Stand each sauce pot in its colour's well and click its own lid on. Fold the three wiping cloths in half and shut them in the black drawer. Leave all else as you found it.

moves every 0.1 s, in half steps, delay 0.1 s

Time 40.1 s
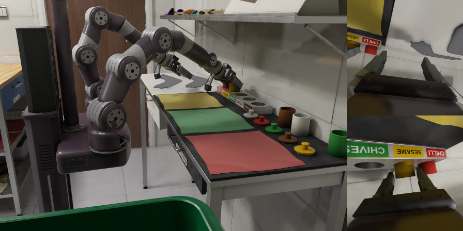C518 R569574594561557554433500575060e485517518 L515569630571557540451500587094e422500576

R478462434499506502500
R494474416500512500500
R511490404500516500500
R520496400499518502500
R523498399499518502500
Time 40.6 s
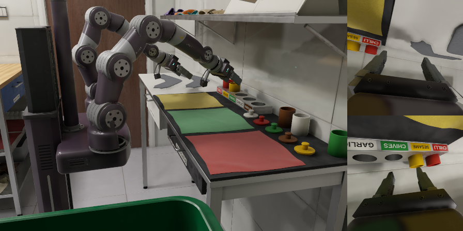C518 R566567576565557550439499580060e477508507 L515569629571557540451500587094e422500576

R524498398500518500500
R523496395500520500500
R523496395500520500500
R523498395498520499500
R524496393497522501500
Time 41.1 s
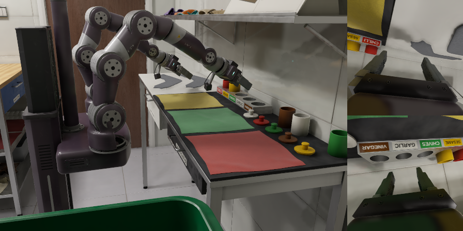C518 R572566550573557539454499589060e474505498 L515569629571557540451500587094e422500576

R524496393499522502500
R524498393500522500500
R522498392500522500500
R525498391500522500500
R529500393500522500500
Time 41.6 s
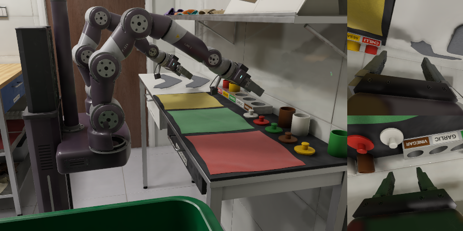C518 R578566524578557524471499596060e472503492 L515569629571557540451500587094e422500576

R532502395500522500500
R532502395498522499500
R532502395498522499500
R532502395500522500500
R531502397500522500500
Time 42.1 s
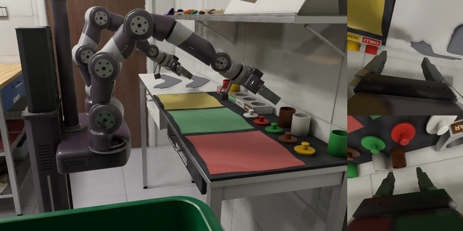C518 R586566498582557509490499599060e476504487 L515569629571557540451500587094e422500576

R530502396498520499500
R530500396498520499500
R531500397500520500500
R530502399500520500500
R529502398498518499500
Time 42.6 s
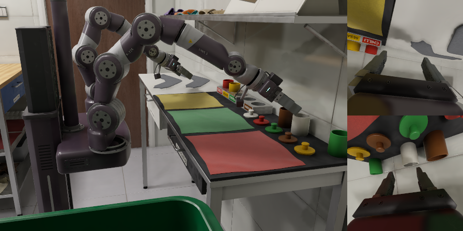C518 R595567472581558494508499600060e483507481 L515569629571557540451500587094e422500576

R528506404498516499500
R526508412500516500500
R523508426500514500500
R518508439499510497500
R511506456499506497500
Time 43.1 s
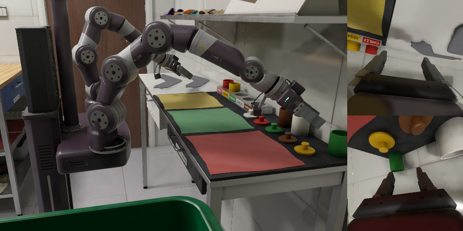C518 R603569449580558483521499598060e492513474 L515569629571557540451500587094e422500576

R505502473498504499500
R500498487
R500498496
hold
hold
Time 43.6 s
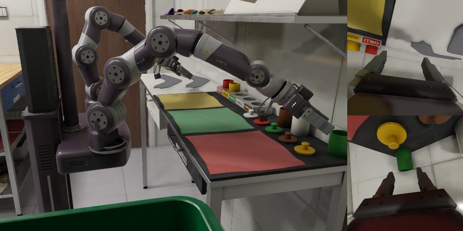C518 R605570443579557480524500597060e495515471 L515568629571557540451500587094e422500576

hold
hold
hold
R496498503
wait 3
R498496499
R498496499500496500500
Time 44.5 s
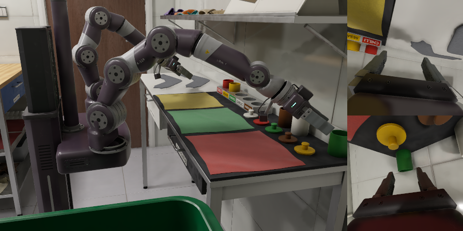C518 R605570443579557480524500597060e495515471 L515569629571557540451500587094e422500576

R499498497500492500500
R499500497500488500500
R499500497500486500500
R499496497500486500500
R499496497500486500500
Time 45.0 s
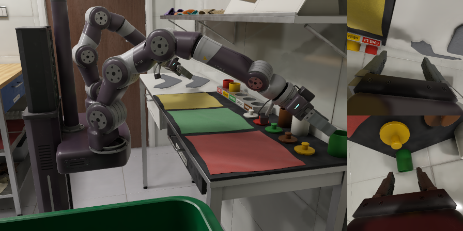C518 R605571442581558487516500599060e494517469 L515569629571557540451500587094e422500576

R499498497501486498500
R500498496501486498500
R501498498500486500500
R504502497500486500500
R510506498500488500500
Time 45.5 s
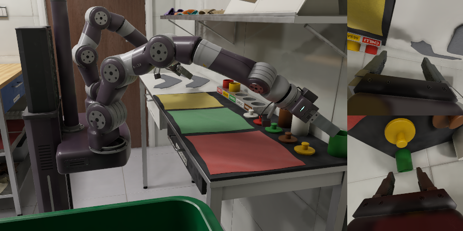C518 R606571441582557498503499600060e495521466 L515568629571557540451500587094e422500576

R521514499
R527520500
R529520501
R524518501
R517512502
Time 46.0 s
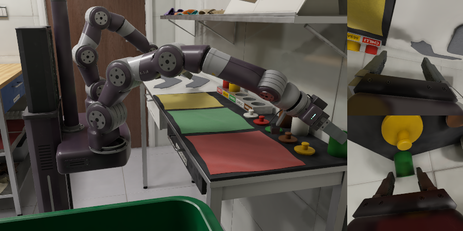C518 R612576441582558502499499600060e500527464 L515569629571557540451500587094e422500576

R511506501
hold
hold
hold
R497496501498500499494
hold
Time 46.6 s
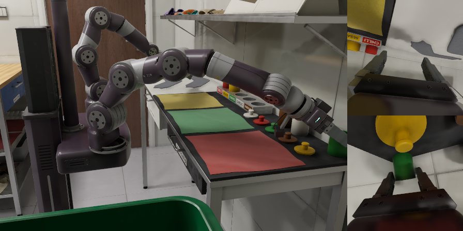C518 R615578441582557501499499600060e503530463 L515568629571557540451500587094e422500576

R497498501500500500494
R497498501500500500494
R497498501500500500494
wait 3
R495488502
R490478502
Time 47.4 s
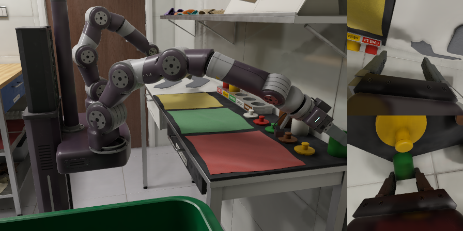C518 R615577441582557501499500600051e503529463 L515568629571557540451500587094e422500576

R480462503
R470456509500502500500
R456458524500510500500
R443468540500518500500
R435476552500520500500
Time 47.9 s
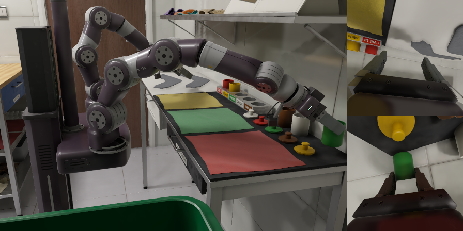C518 R609569444582557499502500600051e497522466 L515568629571557540451500587094e422500576

R432482557500520500500
R435490563
R442494571502500501500
R447498576502494501500e457462527 Le498500499
R450498582500490500500e462462525 Le498500499
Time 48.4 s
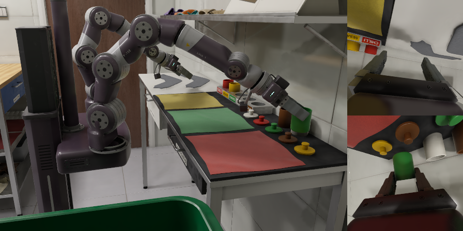C518 R592566459581557488514500599051e481507477 L515568629571557540451500587094e422500576

R461498588500486500500
R470498593501484503500
R472498596501482503500
R474498597500480500500e475500518 Le500498500
R476498598500478500500
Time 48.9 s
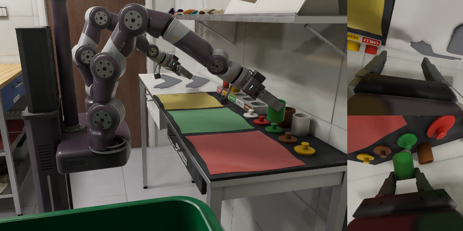C518 R582566481582557499502500600051e472501483 L515568629571557540451500587094e422500576

R480496600500478500500
R488494600500478500500
R496498602502478501500
R498498603502478501500
R498496603500480500500
